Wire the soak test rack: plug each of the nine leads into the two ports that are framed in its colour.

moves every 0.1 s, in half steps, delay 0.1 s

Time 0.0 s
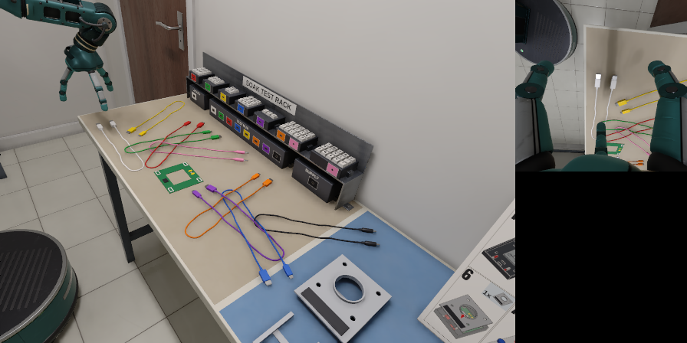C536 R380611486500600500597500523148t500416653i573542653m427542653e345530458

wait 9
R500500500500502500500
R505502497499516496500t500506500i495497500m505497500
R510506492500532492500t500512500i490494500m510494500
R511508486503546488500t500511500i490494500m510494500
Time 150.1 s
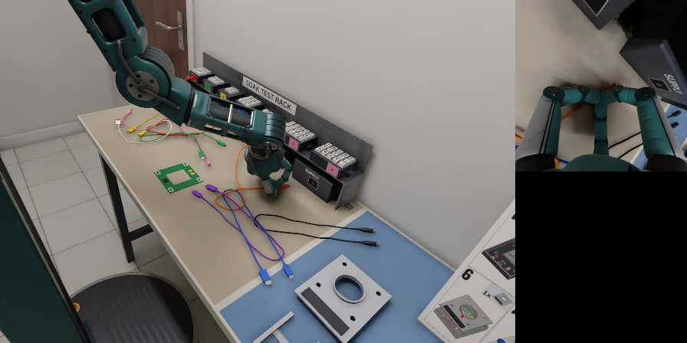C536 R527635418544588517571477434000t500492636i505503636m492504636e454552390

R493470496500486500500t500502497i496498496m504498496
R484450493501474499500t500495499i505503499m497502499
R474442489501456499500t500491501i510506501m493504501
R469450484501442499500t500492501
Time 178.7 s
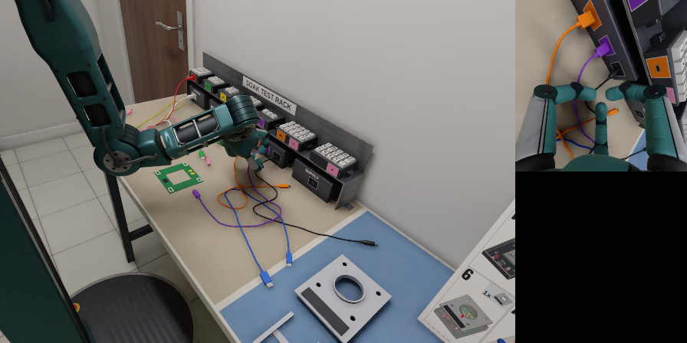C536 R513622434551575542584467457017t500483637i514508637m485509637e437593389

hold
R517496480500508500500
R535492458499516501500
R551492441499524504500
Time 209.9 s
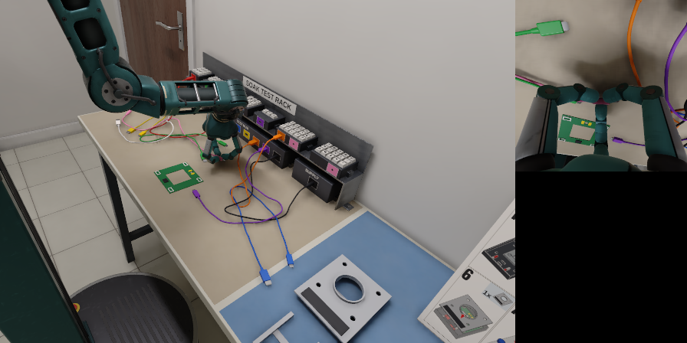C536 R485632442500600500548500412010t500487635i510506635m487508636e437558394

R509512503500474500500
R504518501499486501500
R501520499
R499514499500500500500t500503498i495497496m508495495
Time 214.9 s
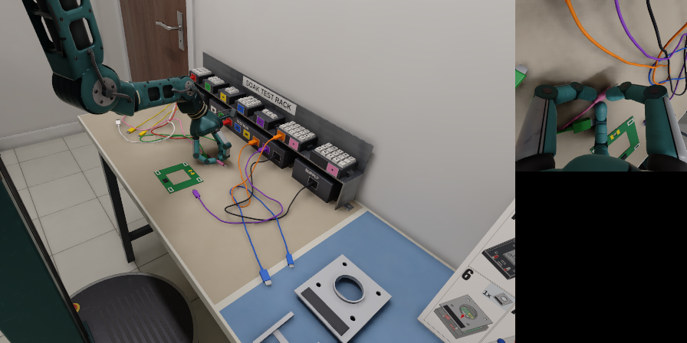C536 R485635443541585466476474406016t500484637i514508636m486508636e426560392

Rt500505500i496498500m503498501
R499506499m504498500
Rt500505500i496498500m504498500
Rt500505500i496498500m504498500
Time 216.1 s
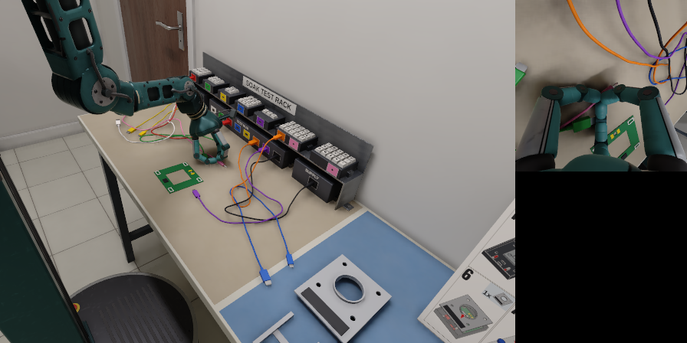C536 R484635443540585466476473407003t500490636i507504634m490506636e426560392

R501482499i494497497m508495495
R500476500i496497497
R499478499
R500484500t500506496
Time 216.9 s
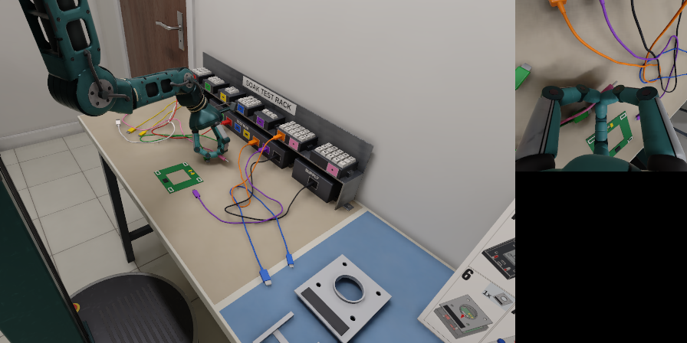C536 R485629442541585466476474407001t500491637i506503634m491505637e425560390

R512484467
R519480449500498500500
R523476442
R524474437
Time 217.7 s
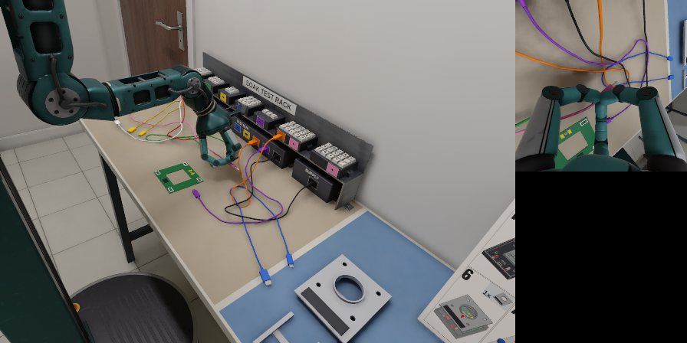C536 R493620421541585467478474406001t500491637i506503634m491505637e417559380

R527482437
R524484446
R522484454500498500500
R516488466
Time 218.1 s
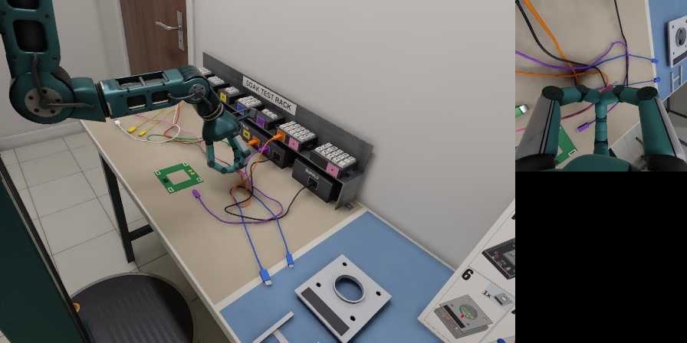C536 R499616408541585467478474406001t500491637i506503634m491505637e413559380

R512492476499500499500
R507496487
hold
hold
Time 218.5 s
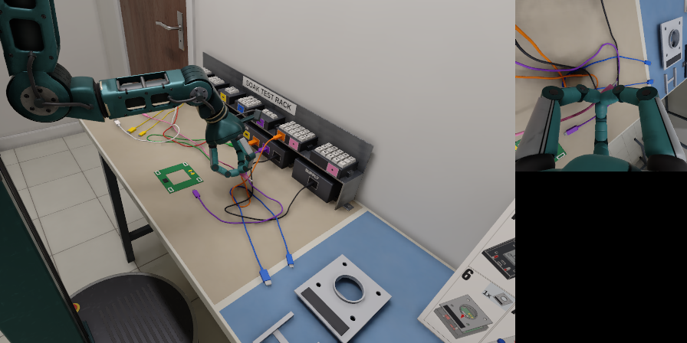C536 R501615404542585467479474406001t500491637i506503634m491505637e412559382

hold
hold
hold
hold
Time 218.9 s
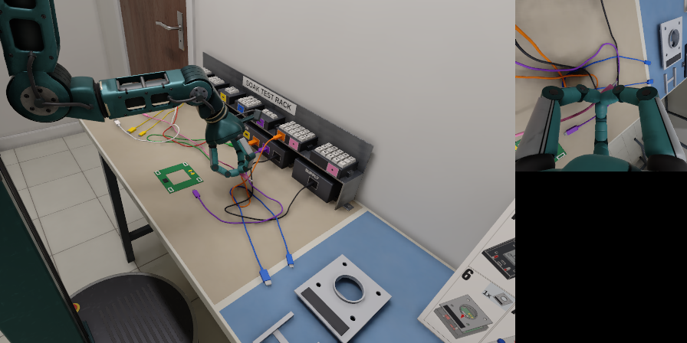C536 R501615404542585467479474406001t500491637i506503634m491505637e412559382

hold
R507490484
R514478469
R520468456
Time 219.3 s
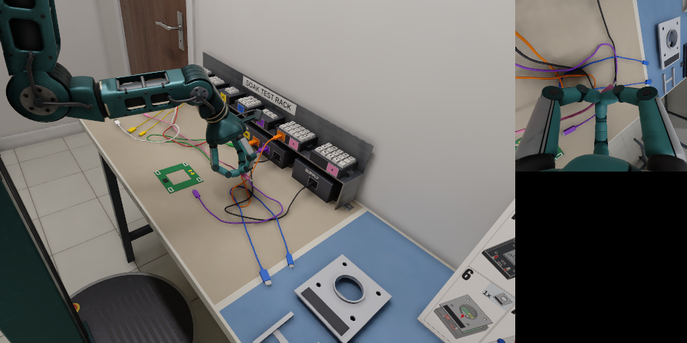C536 R502613402542585467478474406001t500491637i506503634m491505637e412559382

R526464447
R527460443
R527458443
R527460443
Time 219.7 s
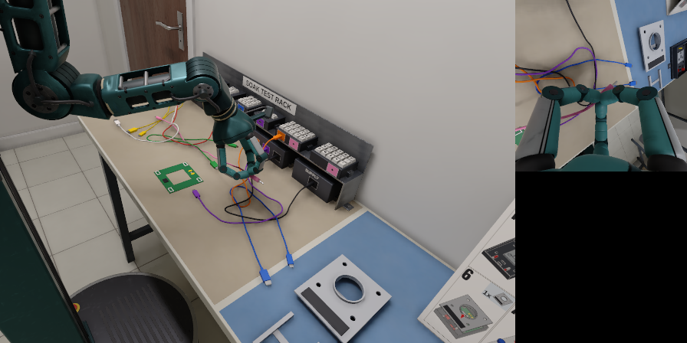C536 R507605390542585468479474406001t500491637i506503634m491505637e413559385

R527460443499500501500
R527460443
R527460446
R524464451
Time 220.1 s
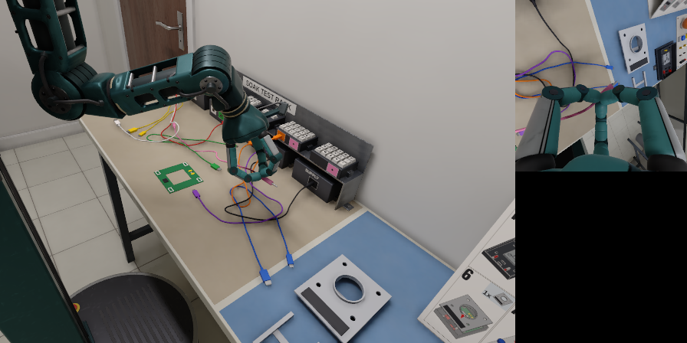C536 R513597378541585467479474406001t500491637i506503634m491505637e420560386

R520470459
R514478469
R509484479
R505492489
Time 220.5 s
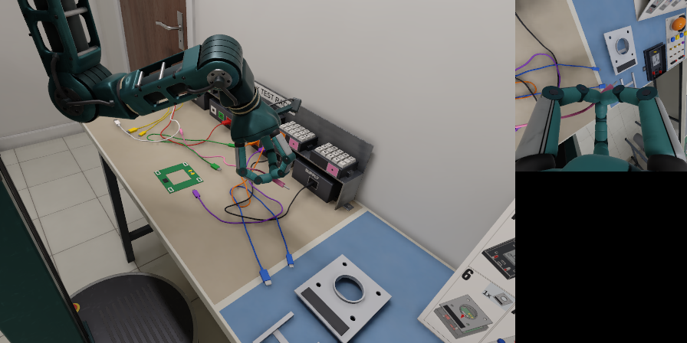C536 R517591370541585467479474406001t500491637i506503634m491505637e428560385

hold
R500500500
hold
hold
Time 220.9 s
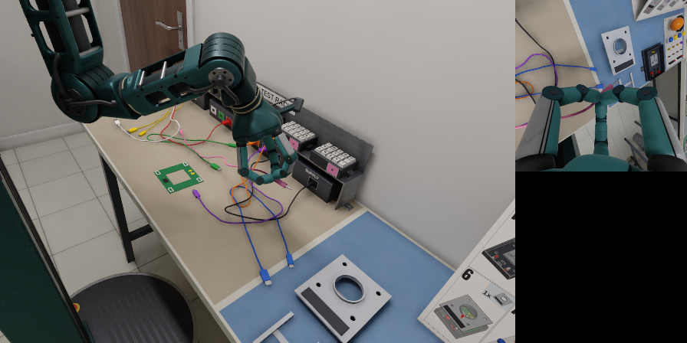C536 R517590369541585467479474406001t500491637i506503634m491505637e429560385

hold
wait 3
R504490487499500499500
R512476473497502497500
R519466460497502494500
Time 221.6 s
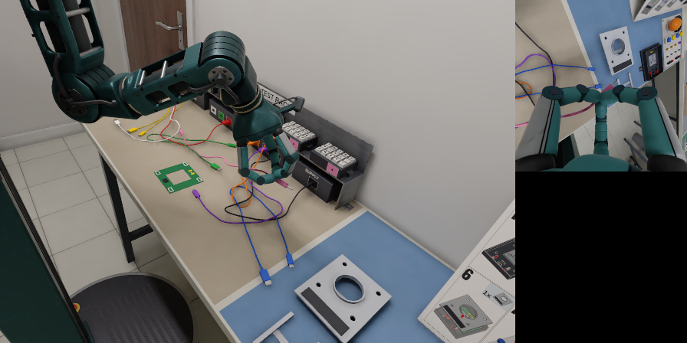C536 R518589367542584466478473406001t500491637i506503634m491505637e430560385

R523460453497502494500
R524456449494502494500
R524456449494504494500
R523456450494504494500
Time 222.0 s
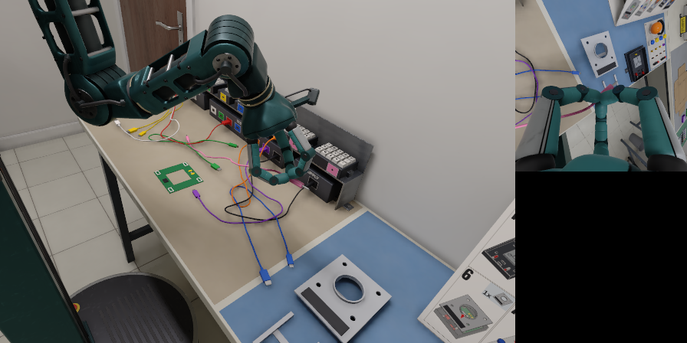C536 R523580357545581463476471407001t500491637i506503634m491505637e437559382

R523456450494502494500
R526456450494502494500
R524458451494502494500
R520464456496502496500
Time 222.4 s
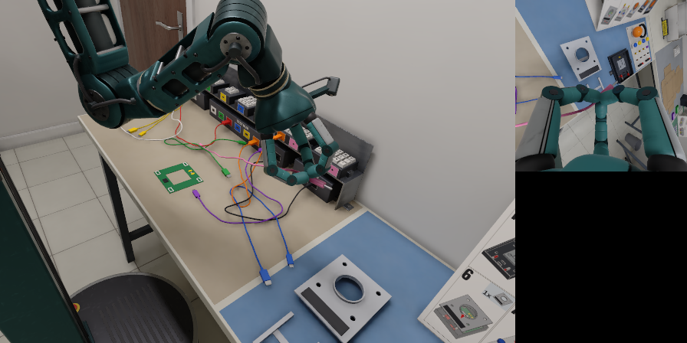C536 R528570346547578459473469409001t500491637i506503634m491505637e445557377

R516470463496502496500
R512476473497502497500
R508482480499502499500
R505490489
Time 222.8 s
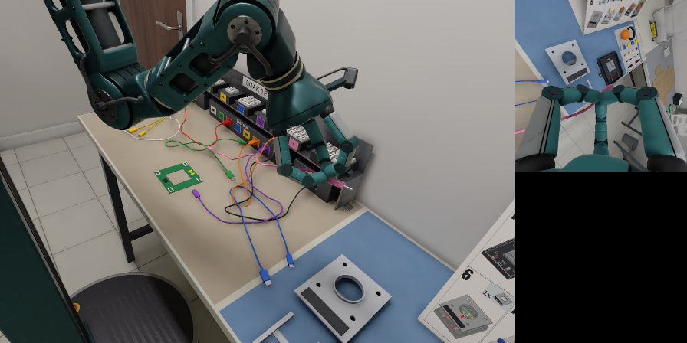C536 R531564338549576457471468410001t500491637i506503634m491505637e451554372

R503496497499500499500
hold
hold
hold
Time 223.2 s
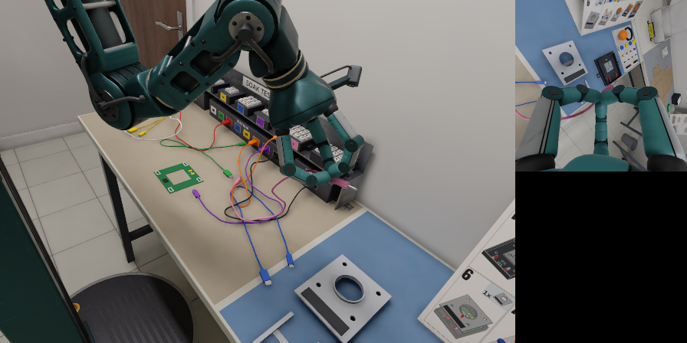C536 R532563337549575456470467410001t500491637i506503634m491505637e452554371

hold
hold
hold
hold
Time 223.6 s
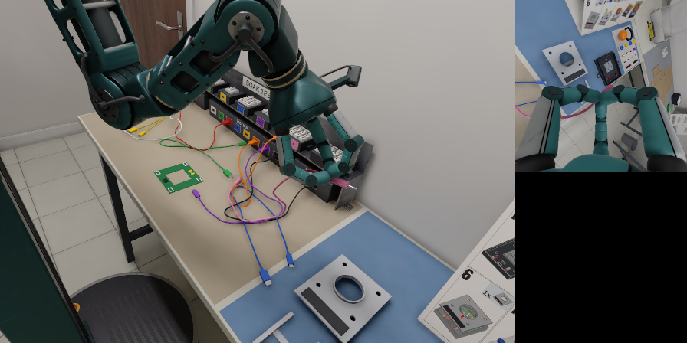C536 R532563337549575456470467410001t500491637i506503634m491505637e452554371

hold
R502516524501486501500
R502532549502470504500
R504546571503456506500
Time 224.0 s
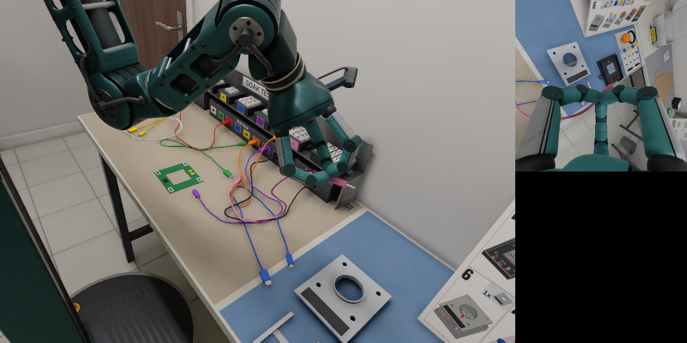C536 R532566341551576460477467408001t500491637i506503634m491505637e451554372

R506554583503446506500
R508558590503442506500
R509558592503442506500t500507496i495497497m508495494
R512560589503440506500t500507495i494497496m509495493
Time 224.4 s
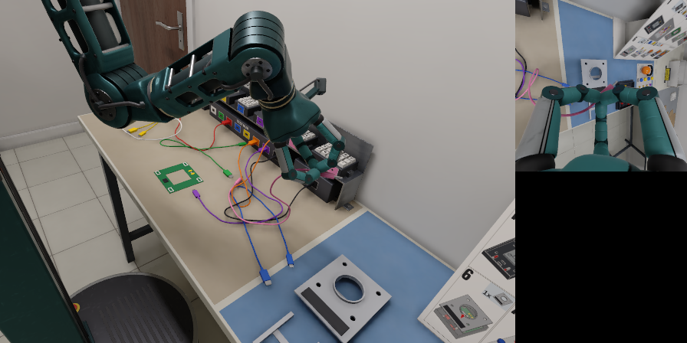C536 R534577360559579483516469406001t500491637i506503634m491505637e448556375

R514562586502440504500i495497497m508495494
R523566580501440501500t500508495i494497496m509495493
R528570577500440500500t500509494i493496495m510494492
R534570574501440499500
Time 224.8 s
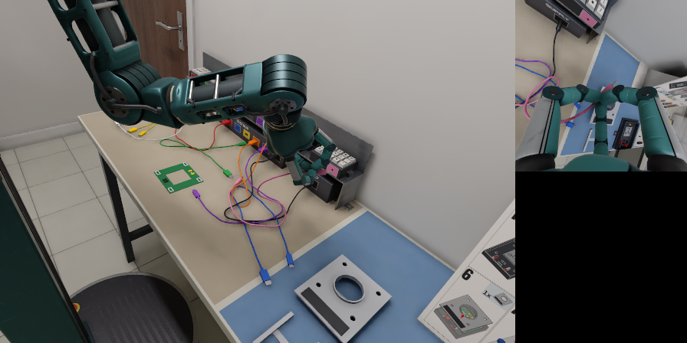C536 R538592379559580511556470423001t500491637i506503634m491505637e451555377

R534570574501440499500m511494491
R530562564501446499500
R525552555500456500500
R523534542500472500500
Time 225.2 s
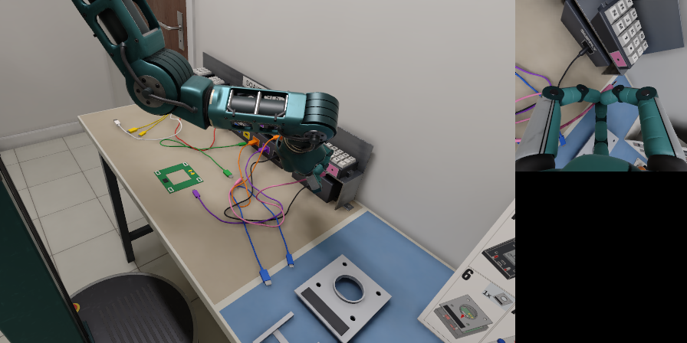C536 R545606395550580535582470452001t500491637i506503634m491505637e464549378

R520516531500486500500
R512506514
Rt500507496i495497497m508495494
hold
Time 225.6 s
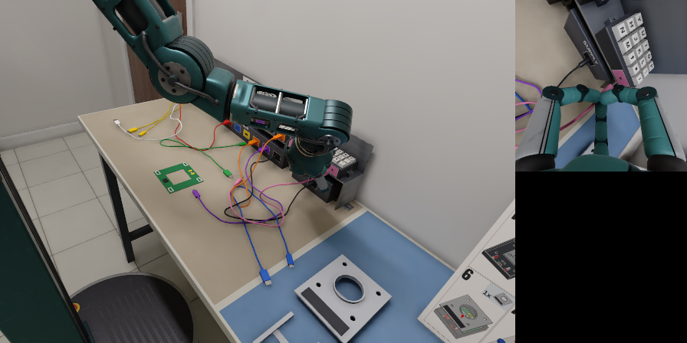C536 R548610400546580539586470460001t500491637i506503634m491505637e473544379

hold
Rt500507495
R501500501
R506500506503502497500
R507500507
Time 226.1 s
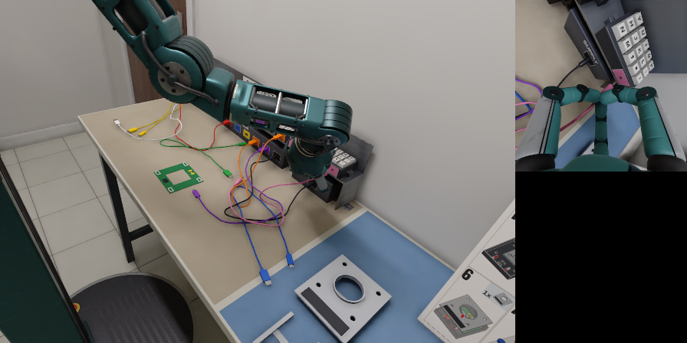C536 R548610400546580539586470460001t500491637i506503635m491505637e473544379

R507500507501502499500
R509498505
R506500506
R504500504
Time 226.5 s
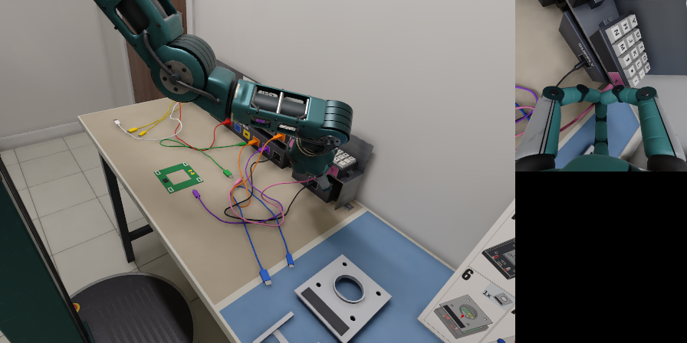C536 R550609401548578540585469458001t500491637i506503635m491505637e474543380

hold
hold
R506500503
R510498507
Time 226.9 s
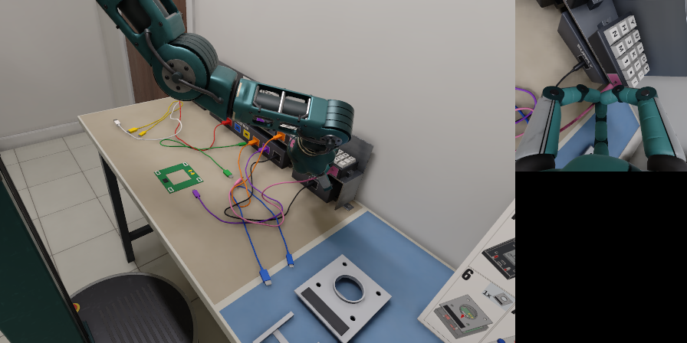C536 R551609402548578540585469458001t500491637i506503635m491505637e475543380

R513498510t500508495i495497496m509495493
R514498511t500509494i494496495m510494492
R516498512i493496494m511494491
R517498514500500497500t500510493i492496494
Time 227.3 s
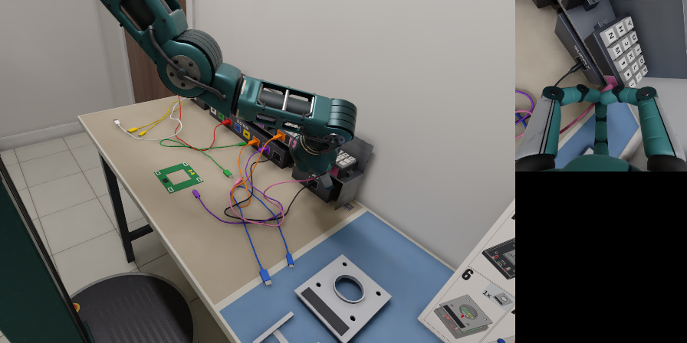C536 R552609403548579540586469458001t500491637i505503635m491505637e477541380

R520498517
R519498515
hold
hold
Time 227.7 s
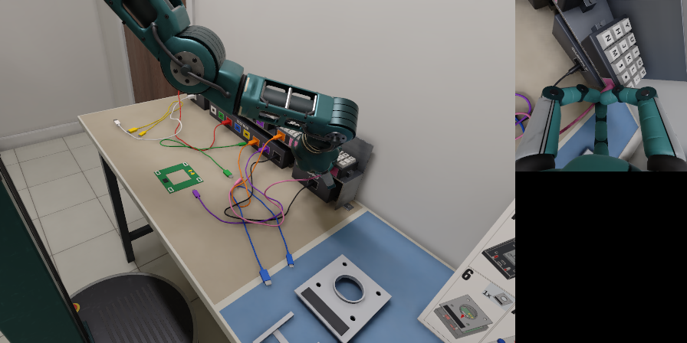C536 R553609404548579539585469458001t500491637i505503634m491505637e478540381

R511498508
R504500501
R499500499
R496500496
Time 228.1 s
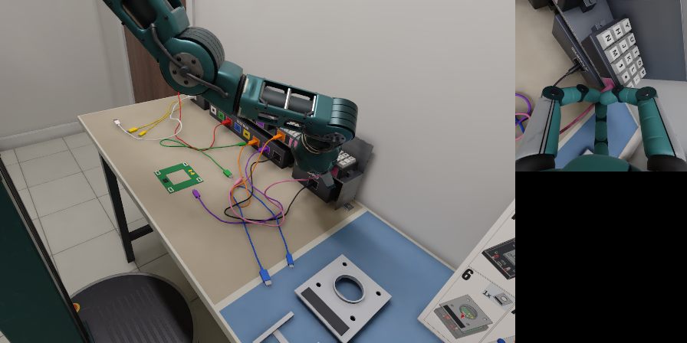C536 R553609404548578539585469458001t500491637i505503634m491505637e477541381

hold
Rt500507495i495497496m508495493
hold
Rt500508495i494497496m509495493
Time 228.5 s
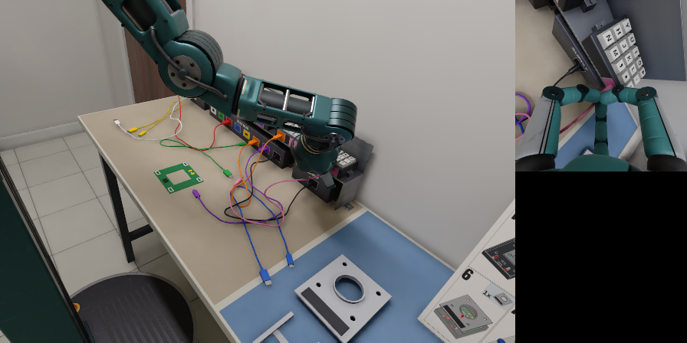C536 R553609404549578540585468458001t500491637i506503635m491505637e476541380

Rt500508494i494496495m510494492
R494500497t500505496i497498497m506496494
R493502496t500498498i504502500m500500497
R489502492t500493499i508505501m495503499
R486500489t500492500i508505502m494503500
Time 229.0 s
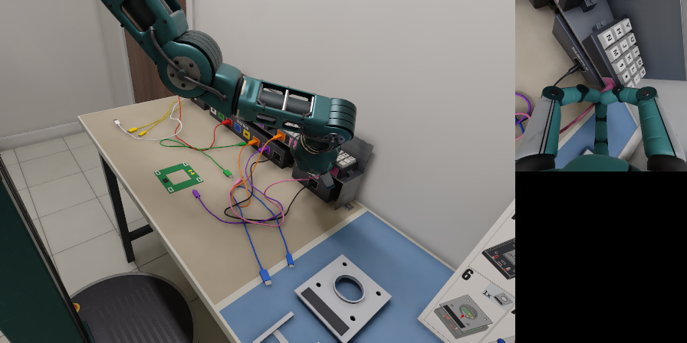C536 R553609403549578540585468458002t500490637i506504634m491505637e476542380

R484494488m494503501
R481490485t500498500m498501500
R468478475
R463468470
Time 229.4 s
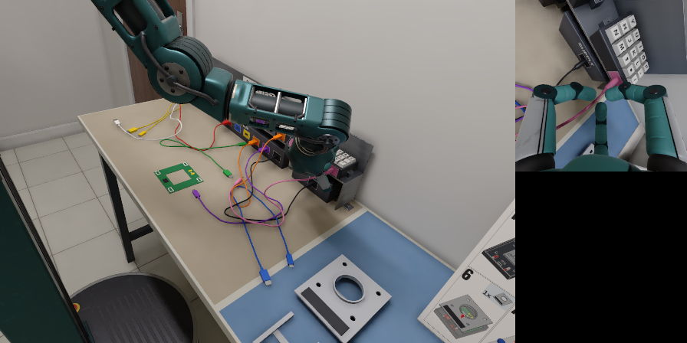C536 R549608400548578540585468458017t500483636i514508636m485509636e472544379

R471476478
hold
hold
hold
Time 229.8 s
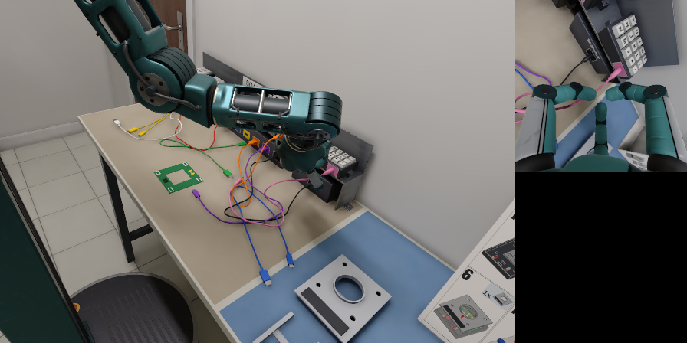C536 R543604396549578539585468458017t500483636i514508636m485508636e466548378

hold
hold
R476502516500516503500
R453502535500536503500
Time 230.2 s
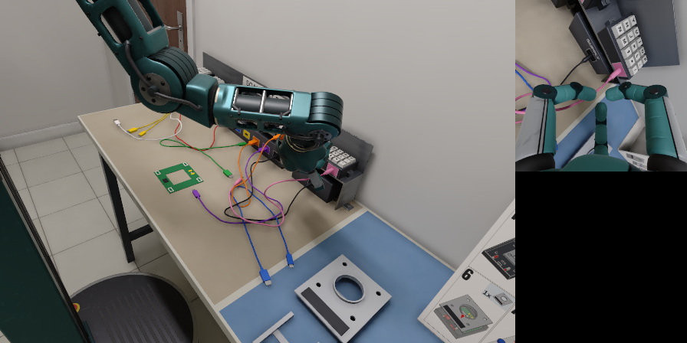C536 R544604396548578540585468458017t500483636i514508636m485508636e466548378

R429504551502552504500
R415500563500562506500
R409500566500566506500
R411500564502566507500
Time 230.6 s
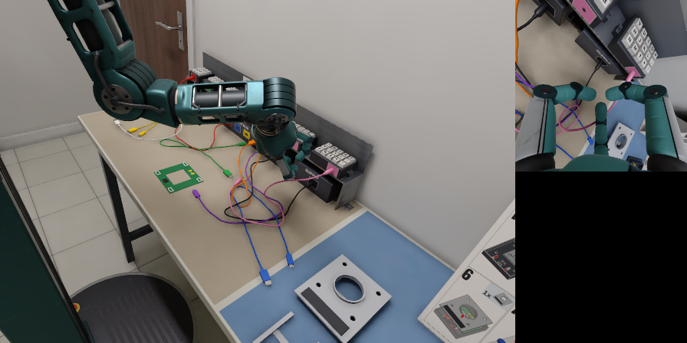C536 R530605406556580520566471431017t500483636i514508636m485508636e444557385

R412500563502568507500
R414500561502568507500
R414502561503566506500
R416502561503564506500
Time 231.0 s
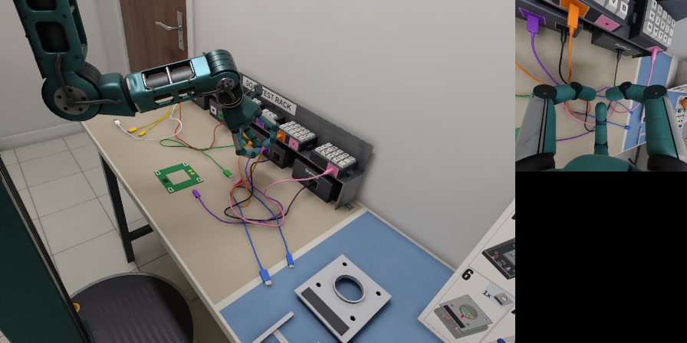C536 R511604419555583491526473407017t500483636i514508636m485508636e422560386

R418506563502564507500
R419516561502564507500
R433544552502552504500
R453574538503538503500
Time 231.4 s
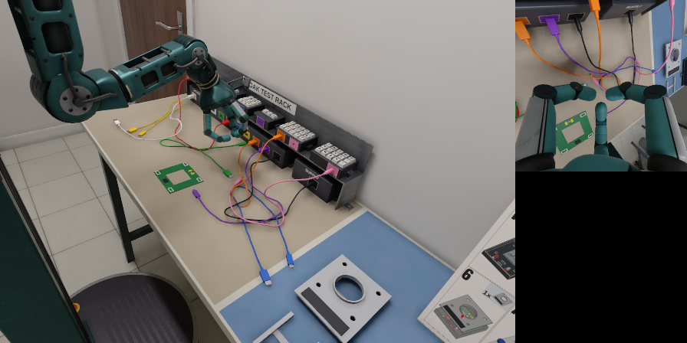C536 R493606431542585468481474405017t500483636i514508636m485508636e421560384

R468584522503526503500
R478576515501518501500
R486558509501510501500
R492542506501506501500
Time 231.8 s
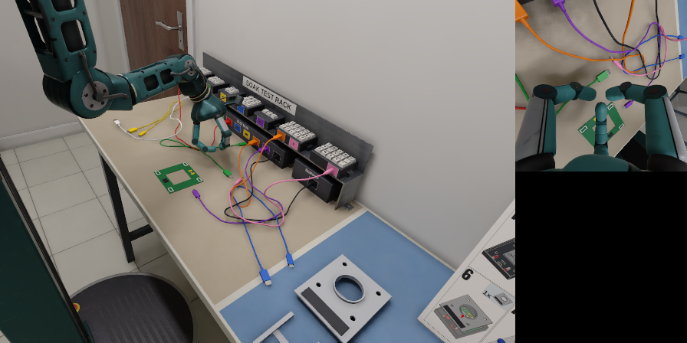C536 R485622437533585460461474412017t500483636i514508636m485508636e425560388

R494524503
hold
hold
hold
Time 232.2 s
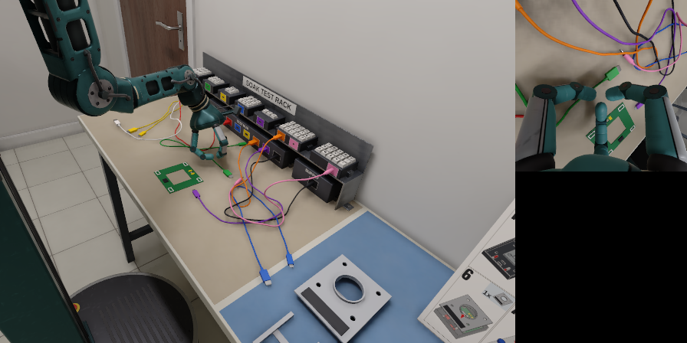C536 R483628438532586460459474412017t500483636i514508636m485508636e425560390

R508504491500502500500
R517508483
R525512474500504500500
R529516470
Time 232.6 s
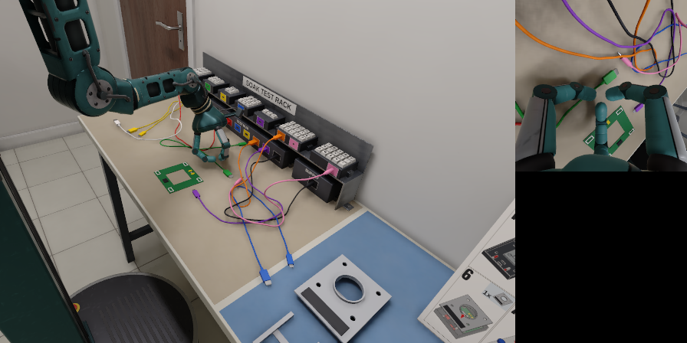C536 R486629436531586460458474413017t500483636i514508636m485508636e425560390

R524520475499502499500
R514520486
R507516496
R501514499
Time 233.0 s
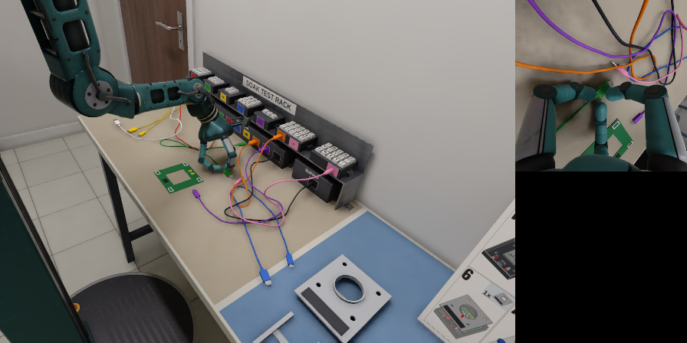C536 R490633431531585458457474414017t500483636i514508636m485508636e426560390

R500508500
R500504500
Rm500500501
hold
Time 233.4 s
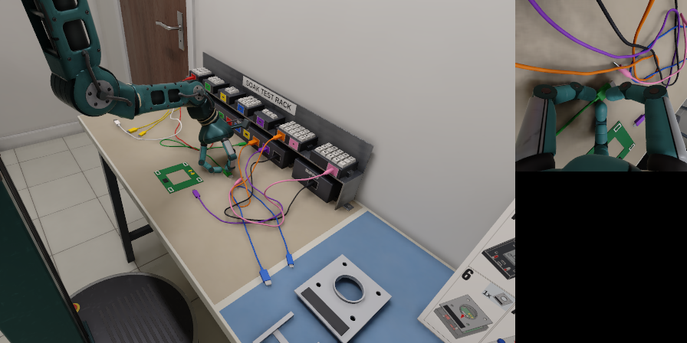C536 R490635431531586459457474414017t500483636i514508636m486508636e426560390

Rt500503500i498499500m501499501
Rt500505500i496498500m504498500
R501504499m504498500
Rt500504500i496497500m504498500
R503504500t500504500i496497500m504498500
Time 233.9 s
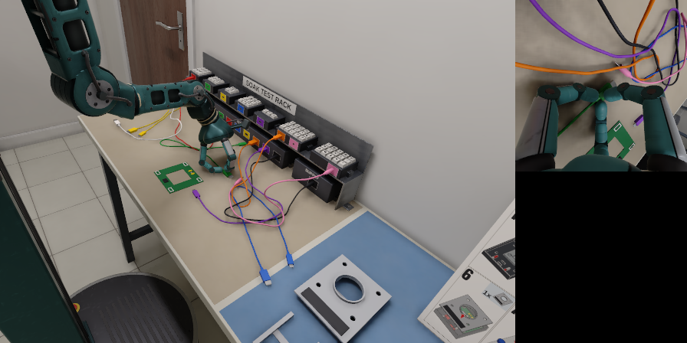C536 R490635431531586459457474414010t500487636i511507636m488507636e426560390

Rt500504500i496497500m504498500
Rt500500499i499500499m501500499
Rt500502497i497498497m505497496
Rt500505495i493496494m509495492
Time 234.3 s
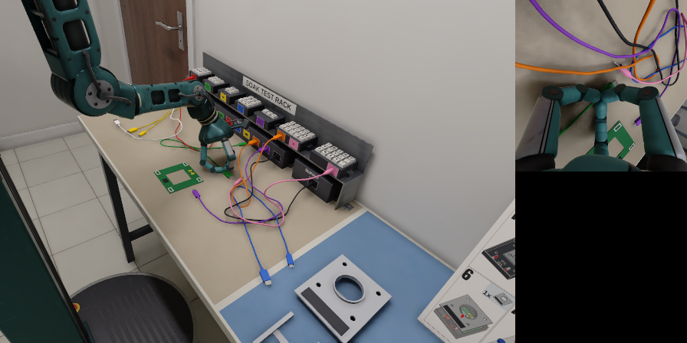C536 R490635431531586459457474414005t500490637i508505637m489506637e427560390

Rt500507495i491495493m510494492
hold
R501494499
R501486499
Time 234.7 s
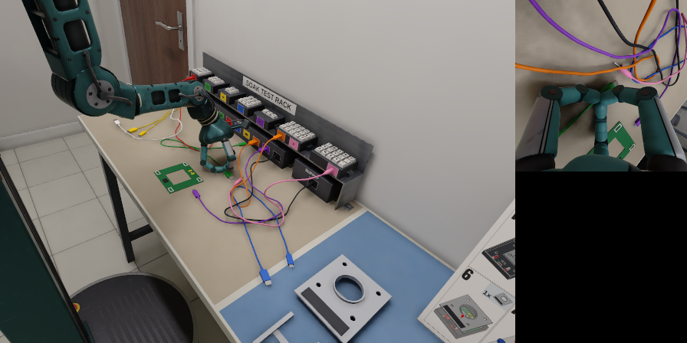C536 R490635431531586459457474414001t500490635i505503634m491505635e427560390

R500480500t500506497i494497496m507496495
R500476500t500504497i496498497m506497496
R499480499
R500484500t500505497i495497497
